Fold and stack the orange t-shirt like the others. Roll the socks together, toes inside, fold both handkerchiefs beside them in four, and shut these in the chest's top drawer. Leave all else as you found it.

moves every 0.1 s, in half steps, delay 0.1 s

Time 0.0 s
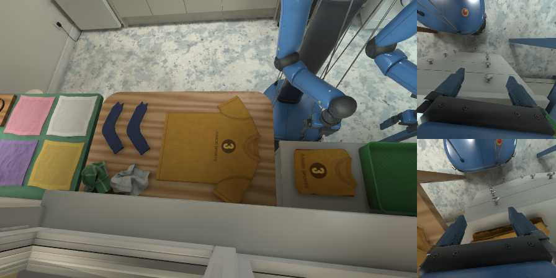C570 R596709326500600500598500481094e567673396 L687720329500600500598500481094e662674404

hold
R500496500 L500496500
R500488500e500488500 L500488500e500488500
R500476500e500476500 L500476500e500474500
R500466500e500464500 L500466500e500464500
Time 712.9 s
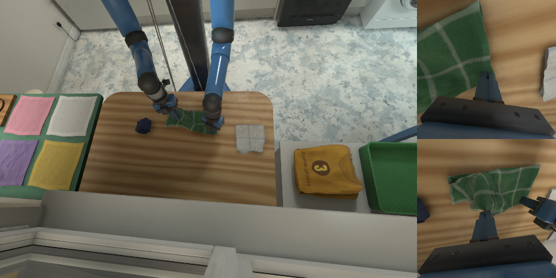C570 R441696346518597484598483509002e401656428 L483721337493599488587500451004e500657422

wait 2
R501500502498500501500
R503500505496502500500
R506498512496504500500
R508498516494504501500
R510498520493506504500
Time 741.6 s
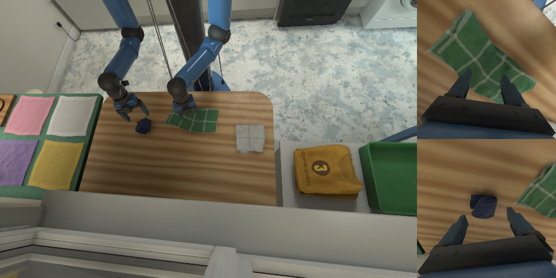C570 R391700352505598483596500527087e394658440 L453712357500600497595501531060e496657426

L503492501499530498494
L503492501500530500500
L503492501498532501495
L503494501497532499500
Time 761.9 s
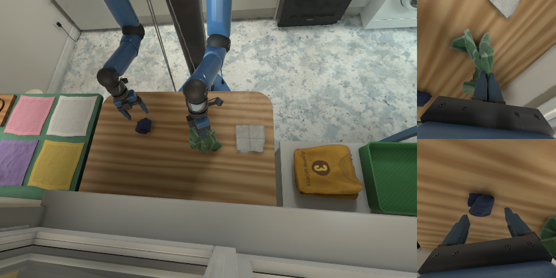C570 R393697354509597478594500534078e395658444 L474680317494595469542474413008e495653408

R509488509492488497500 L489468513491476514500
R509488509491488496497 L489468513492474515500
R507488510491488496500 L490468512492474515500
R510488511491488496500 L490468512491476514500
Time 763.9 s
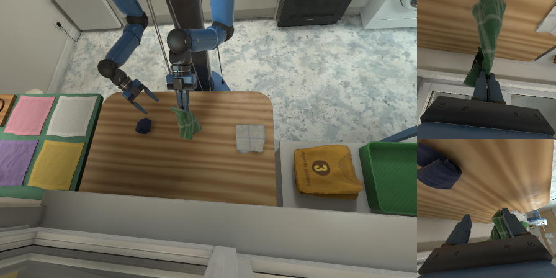C570 R413690359556573459559500581069e398656460 L461654332493568427599498489008e500658432

hold
hold
hold
hold
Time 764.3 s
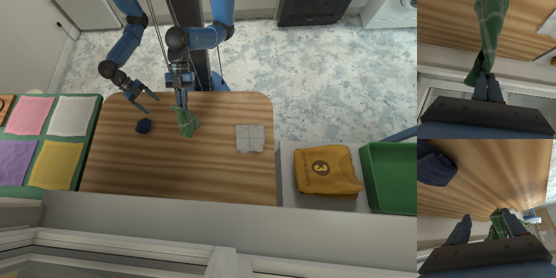C570 R414690359558571460557500582069e398656460 L460654333494567426600500492008e500658433

hold
hold
hold
hold
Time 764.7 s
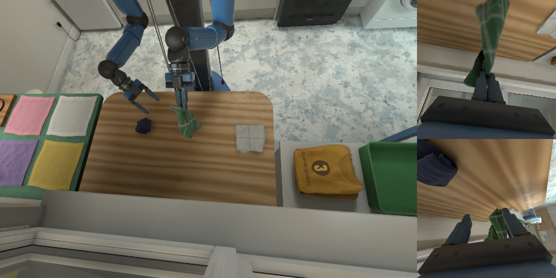C570 R414690359558571460557500582069e398656460 L460654333494567426600500492008e500658433

hold
hold
hold
hold
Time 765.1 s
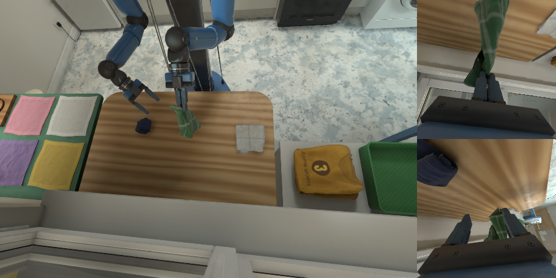C570 R414690359558571460557500582069e398656460 L460654333494567426600500492008e500658433

hold
hold
R504500498497500499500 L499494498
R506500495495500496500 L501488497
R510498488493500490500 L499478494
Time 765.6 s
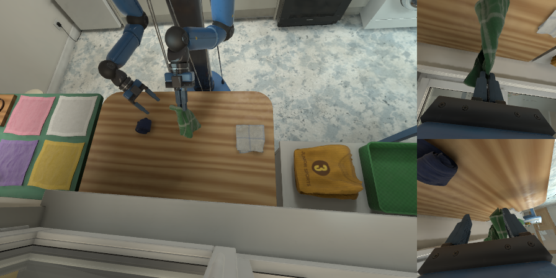C570 R415690358559570459557500582069e398656460 L460653333494567426600500492008e500658432

R511496481490502485500 L500468491
R515496477487502480500 L499460489
R519496475484502477500 L498458487
R520496474481502476500 L499454485
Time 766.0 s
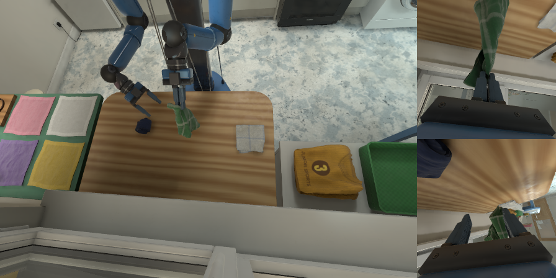C570 R418689354567558453557500582069e398657459 L460646331494567426600500492008e497657427

R518494473484502477500 L499452485
R518494473484502477500 L500454487
R519494475484502477500 L500456487
R516496478485502479500 L498458487
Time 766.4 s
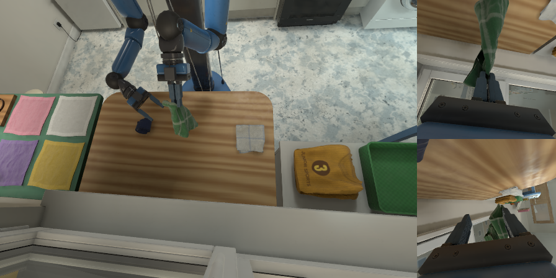C570 R422688348575539446559501581069e398657457 L460636328494567426600500492008e492656418

R513496482488502481500 L499464489
R509496486492500488500 L499476494
R505496493495500494500 L500486496
hold
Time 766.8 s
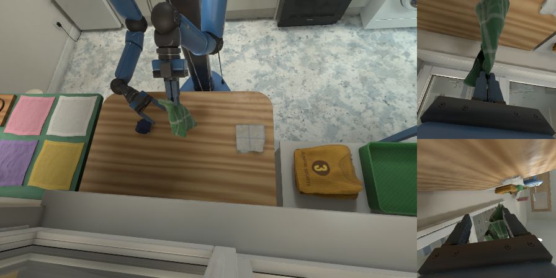C570 R424687344578526443559500581069e397657455 L459629326494567426600500492008e488653411

L500498500
hold
hold
hold
hold
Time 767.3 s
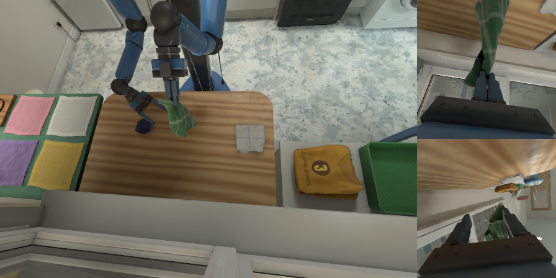C570 R424687344578525442560500580069e397657454 L459629325494567426600500492008e487653410

hold
R504500498499498498500
R508500494498494496496 L501498502
R517498489498488496500
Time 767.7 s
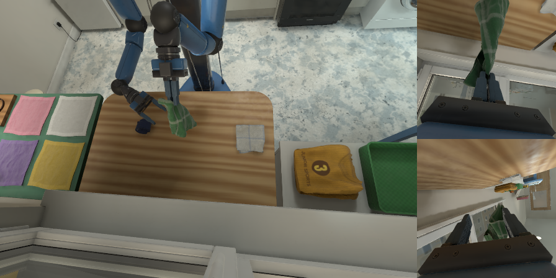C570 R425687344579524443559500581069e397657454 L459629325494567426600500492008e487653410

R523498484497482495492
R529498478498476492500
R533498476497472490496
R535498475497472490500
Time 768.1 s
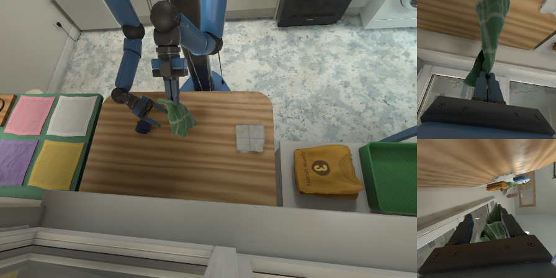C570 R430687340588518455546499589057e395658445 L460628326494567426600500492008e487653410

R533498476495472491496
R534496478495472491500 L500500500
R533496476497472490497
R529498478498476492500
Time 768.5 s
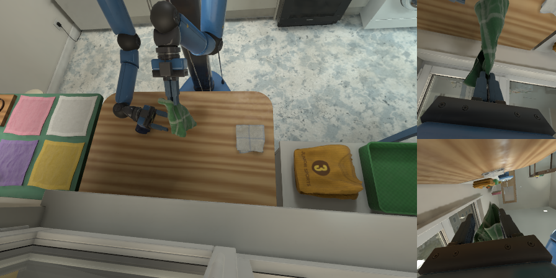C570 R438686335596510475526499597050e392656427 L459628325494567426600500492008e487653410

R523498484497480495500
R515498490498486496500
R510498493499492498500
R504498498499496498500
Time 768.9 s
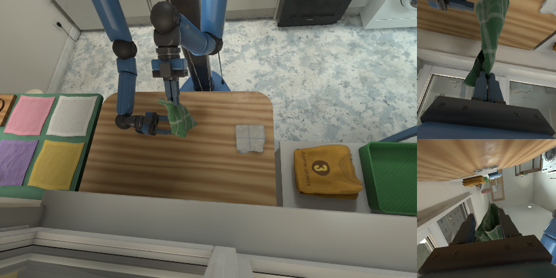C570 R442686331599506488512500599051e392652413 L459629325494567426600500492008e487653410

hold
R500500500
hold
hold
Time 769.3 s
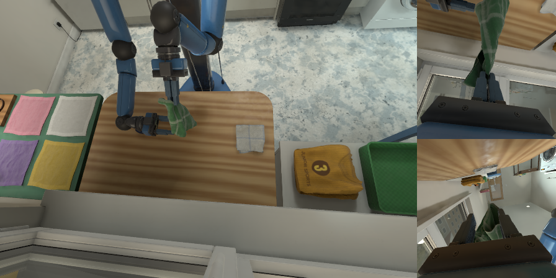C570 R443686331599505489511500599051e391652411 L459628325494567426600500492008e487653410

hold
R503500501
R507500501500500500497
R513500500
R520498499
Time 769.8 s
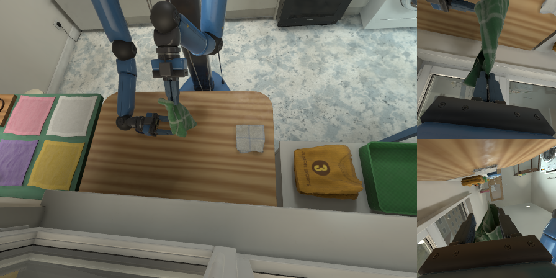C570 R443686331599505489511500599051e392652411 L459629325494567426600500492008e487653410

R527498500500498500500
R529500499500498500496
R529500499
R530498501499498498500
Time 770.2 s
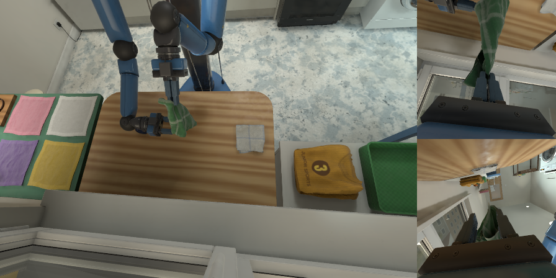C570 R449686331599505490510500599044e393651410 L459628325494567426600500492008e487653410

R531498500
R530500498500498500496
R529500499
R529498499
